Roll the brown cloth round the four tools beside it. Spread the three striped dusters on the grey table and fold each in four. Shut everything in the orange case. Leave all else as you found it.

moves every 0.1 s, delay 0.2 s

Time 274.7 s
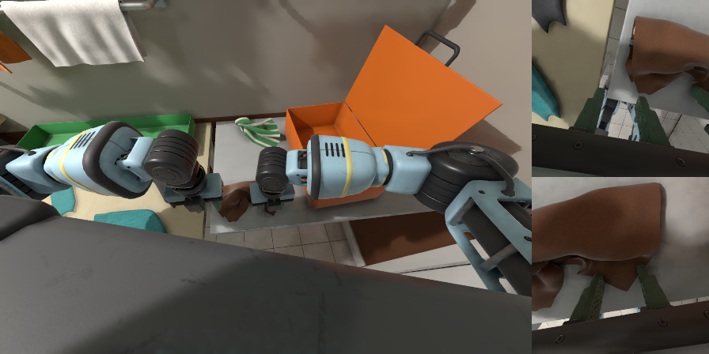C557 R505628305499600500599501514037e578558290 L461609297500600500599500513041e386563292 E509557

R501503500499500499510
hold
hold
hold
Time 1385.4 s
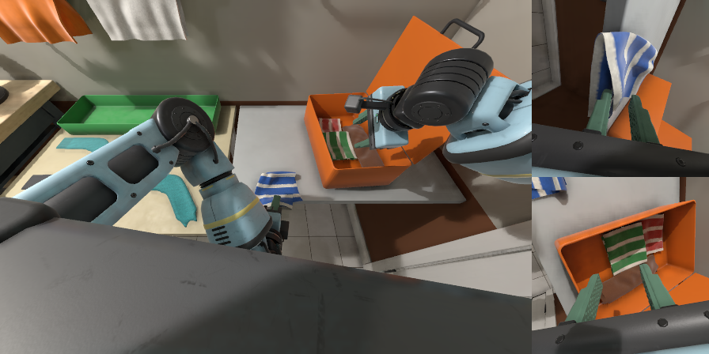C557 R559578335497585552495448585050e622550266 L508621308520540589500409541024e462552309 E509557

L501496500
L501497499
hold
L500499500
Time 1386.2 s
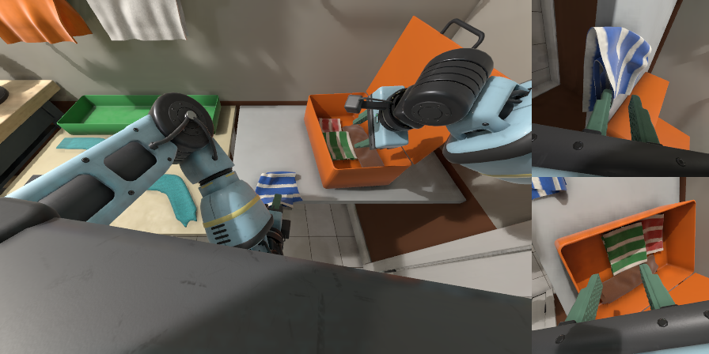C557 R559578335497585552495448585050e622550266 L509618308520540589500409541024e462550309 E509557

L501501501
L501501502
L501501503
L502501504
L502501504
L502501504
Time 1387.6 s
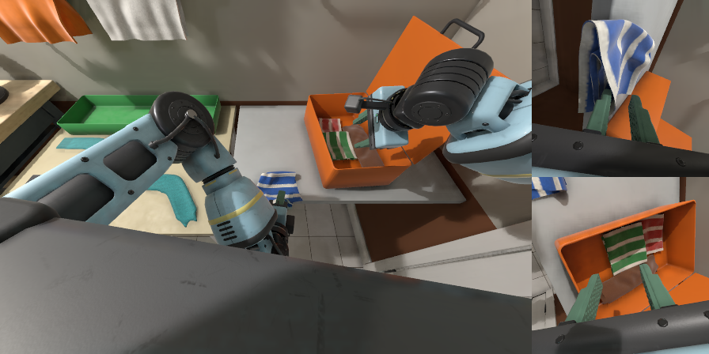C557 R559578335497585552495448585050e622550266 L512619312520540589500409541024e463550309 E509557

L505500501
L505500500
L506500500
L506500500
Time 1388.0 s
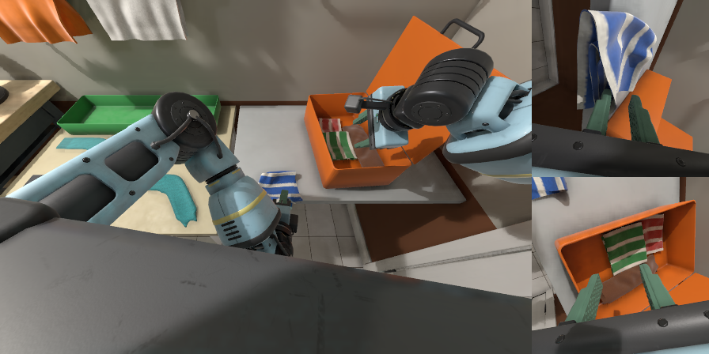C557 R559578335497585552495448585050e622550266 L515619312520540589500409541024e464550309 E509557

L505500500
L503500500
L502500500
hold
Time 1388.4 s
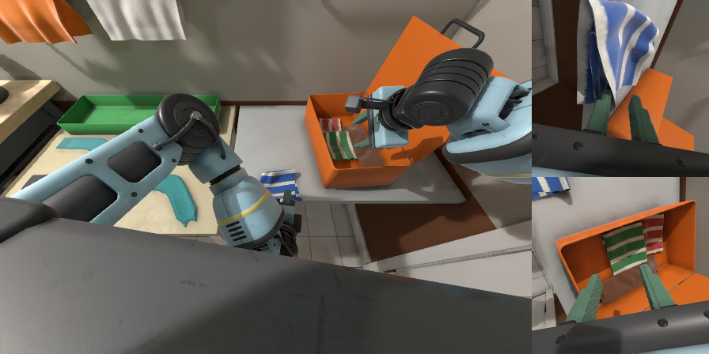C557 R559578335497585552495448585050e622550266 L517619312520540589500409541024e465550308 E509557

hold
hold
L500501500501499499497
L500502500501499499493
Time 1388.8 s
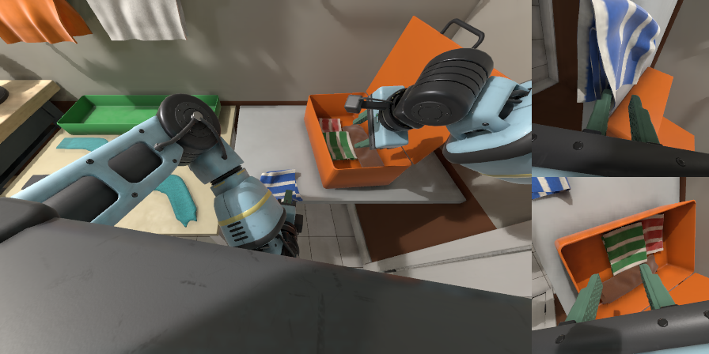C557 R559578335497585552495448585050e622550266 L517619312520540589500409541024e465550308 E509557

L500502500500500500500
L500502501500500500496
L500503501
L500503500500500500497
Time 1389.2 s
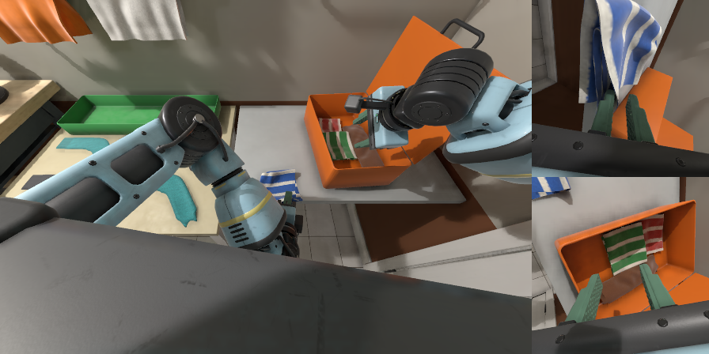C557 R559578335497585552495448585050e622550266 L517620313519539590499408540013e466551308 E509557

L501502500
L501502500
hold
hold
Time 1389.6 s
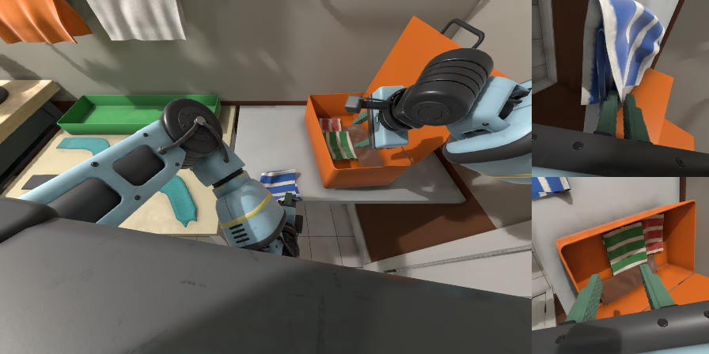C557 R559578335497585552495448585050e622550266 L518621313519539590499408540010e466552307 E509557

hold
L500500500500500500490
hold
hold
hold
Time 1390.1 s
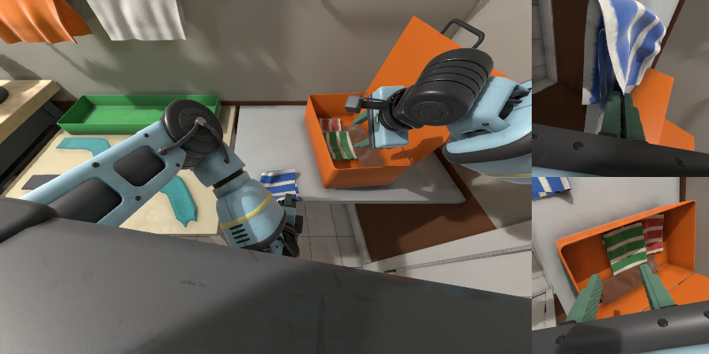C557 R559578335497585552495448585050e622550266 L518621312519539590499408540002e466552307 E509557

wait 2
R499500499 L499498500499499498500
R498501498500501500500 L498496500497499496500
R496502496 L497493500495498494500
R494504494500501500500 L496491500494496492500
R494504493500502500500 L495490500493495491500
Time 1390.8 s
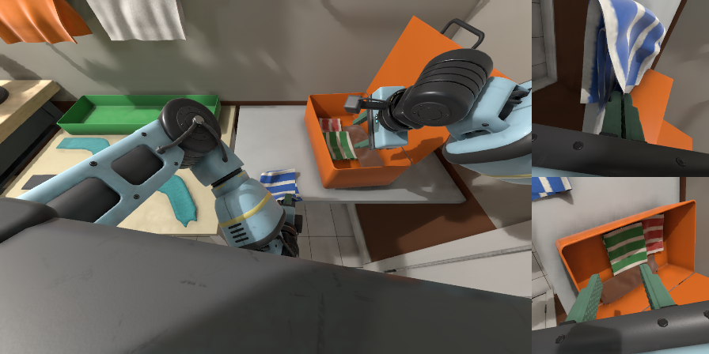C557 R558578334498585552496448585050e622550266 L517620312520541589495410543002e463551309 E509557

R493505493500502500500 L495489500492495490500
R492506493 L494490500492495490500
R492507493501501500500 L493491501493494490500
R491507492 L492492501493493490500
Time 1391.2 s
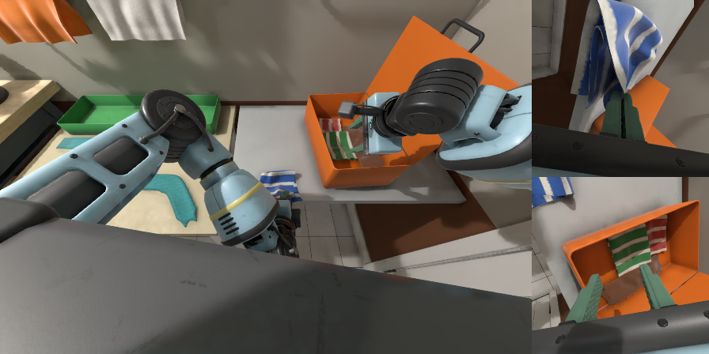C557 R555580331499585552498448585050e621552267 L515616312520548585479417552002e456549311 E509557

R490507492501500500500 L492493501493492490500
R490508492501500500500 L493493501493492489500
R490508492501500500500 L493493501493493490500
R490508492501500500500 L492493501493493490500
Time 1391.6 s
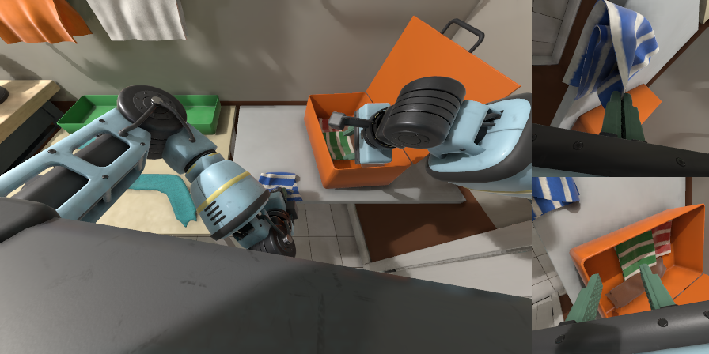C557 R551583328499584554498446584050e619554268 L512612313518554582461427557002e448550313 E509557

R490508492501500500500 L492493501493492490500
R490508492501500500500 L492492501493492490500
R490509492501500500500 L492492501493492490500
R490509492502500500500 L492493501493492490500
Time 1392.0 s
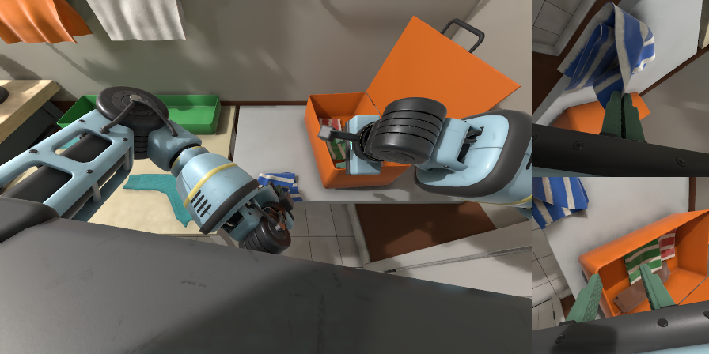C557 R547587324499584555499445584050e617557268 L508609313518560578444441558002e439550313 E509557

R490509492502500500500 L493494501494492490500
R490511491502500500500 L493496501494492490500
R490513491503500500500 L493496501493491491500
R490514491503500500500 L492497502493491491500
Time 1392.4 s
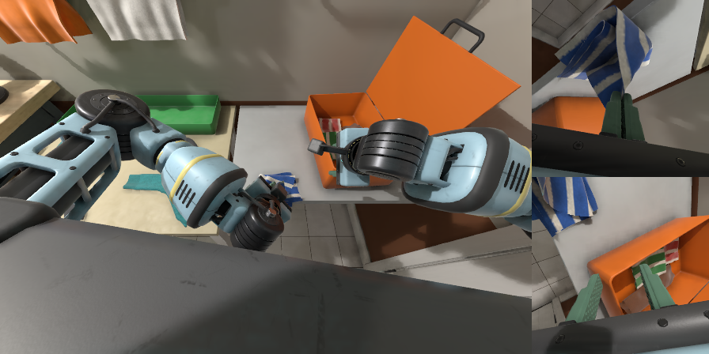C557 R542590321499582557499443582050e615560269 L505606313518565574430456556002e432552313 E509557

R491514490503500500500 L492498502493491491500
R491514490503500500500 L493498501494491491500
R491514490503500500500 L493497501494491491500
R491514491504500500500 L493497501493491491500
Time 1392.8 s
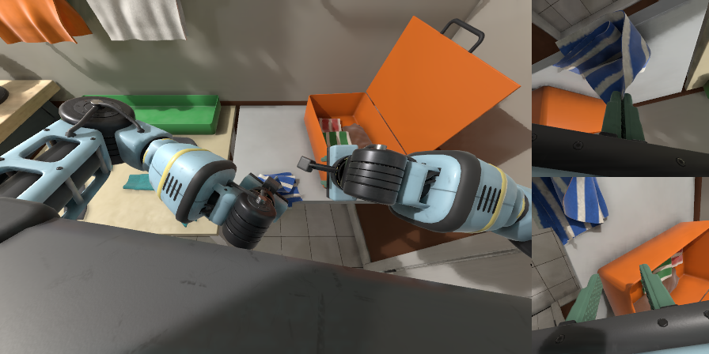C557 R538596316499580561499439580050e613565269 L502605314517570569417472549002e425554312 E509557

R490514491504500500500 L493497502493491491500
R490514490503500500500 L493498501493490491500
R491514491503500500500 L493498501494491492500
R491515491504500500500 L493498501494491492500
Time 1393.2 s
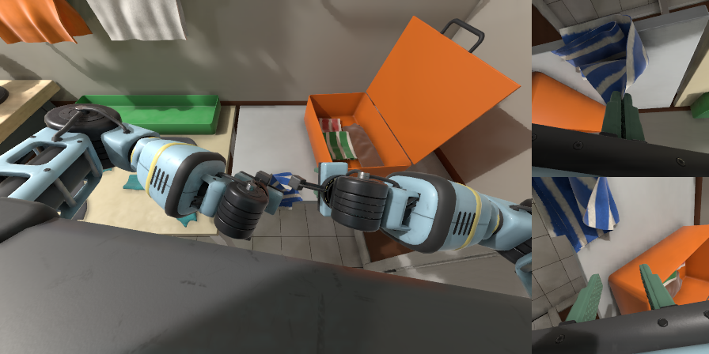C557 R534603312498576565499435576050e610571268 L499603315518574565409488539002e419556310 E509557

R491515490505500500503 L494498501494491492500
R491516490506500500500 L494499501495492493500
R491517491508500500500 L495499501496494494500
R491518491509500500500e492515496 L496499501496494495500
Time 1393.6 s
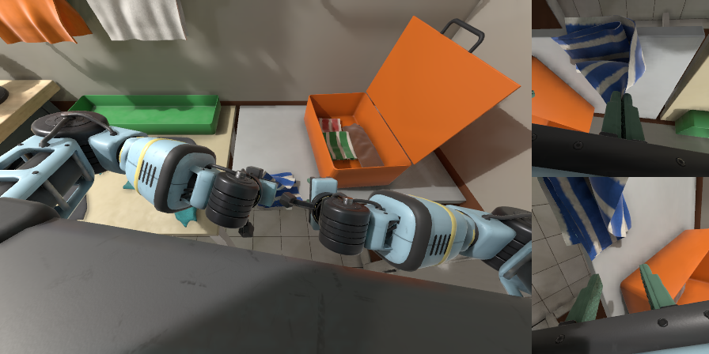C557 R530609308498572569499431572053e607577267 L496603315518578560404503526002e413558308 E509557

R491519490510500500500e491515496 L497500501497494496500
R492519490510500500500 L497500500497494496500
R492518490510500500500 L496500501497495496500
R491517490510500500500 L496500501497495496500
